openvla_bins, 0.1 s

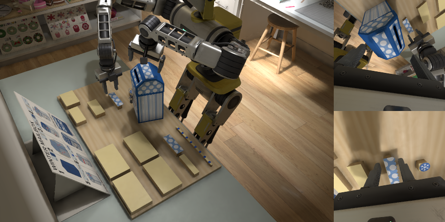R -261 -103 1462, -2 71 70, 83 -38 41, 42. L -83 -184 1213, -14 44 89, -92 -39 5, 110. Base. Camera 1018, 2 -72 -70

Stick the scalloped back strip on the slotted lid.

128 128 128 128 128 128 98 129 131 124 139 135 158 255 128 128 128
